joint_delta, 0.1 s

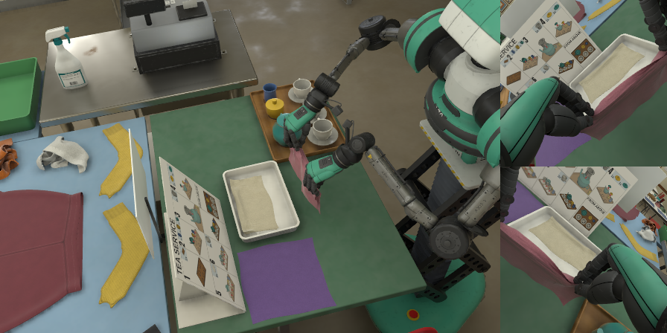R joints 19 67 -33 126 40 -59 44, 438 -219 158, 4 8 -100, 99 16 5, 0, tips 14 39 125, 22 51 126, 4 54 126, -12 47 122, -28 49 109. L joints 33 15 -54 113 5 -89 49, 434 -39 159, 6 -4 -100, -98 18 -7, 0, tips 16 -42 125, 24 -53 126, 4 -53 126, -12 -47 122, -27 -49 109. Torso joints 343. Base. Camera 759 861 1282, -10 -67 -73, -97 22 -7

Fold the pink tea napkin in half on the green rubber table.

R511496502490511502484500t503522491i497487494m500494497r500500500l500500500 L508499504494509507488500t501480492i496515494m501507496r500500500l500500500 B500500500
